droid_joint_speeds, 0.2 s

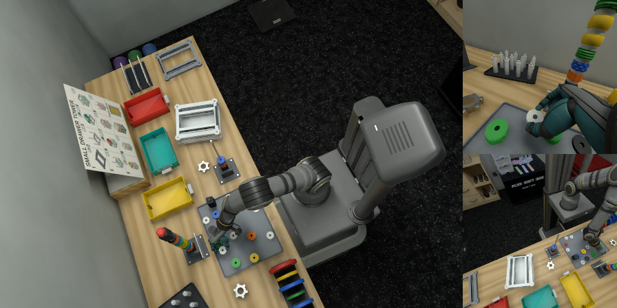R joints -11 44 -21 126 128 49 -108, 468 54 804, 3 54 -84, 100 -6 0, 15, tips 13 20 104, 13 58 105, 6 37 55. Torso joints 556. Base. Camera 290 330 2268, -1 -40 -92, -91 38 -16

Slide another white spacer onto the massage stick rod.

[0.20, -0.66, -0.29, 0.14, -0.96, -0.09, 0.58, 1.00, 0.000, 0.000, 0.000, 0.000, 0.000, 0.000, 0.000, 0.001, 0.005, 0.000, 0.000, 0.000, 0.00]
